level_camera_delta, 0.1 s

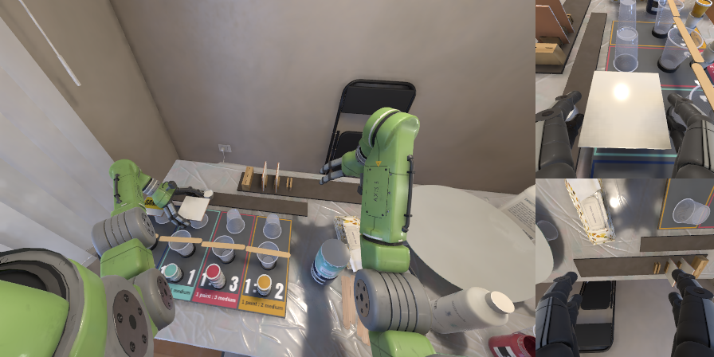R 243 474 412, 3 94 34, -99 -2 14, 126, tips 18 -74 147, 18 74 147, -18 74 147, -18 -74 147. L -295 681 436, 70 71 -10, -14 -1 -99, 120, tips 18 67 147, 18 -69 147, -18 -67 147, -18 68 147. Base. Camera 777, 0 75 66, 100 0 0

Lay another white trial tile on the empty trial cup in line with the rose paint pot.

R500500500i500500500m500500500r500500500 L494494500500500500499t500500500i500501500m500501500r500500500 B500500500
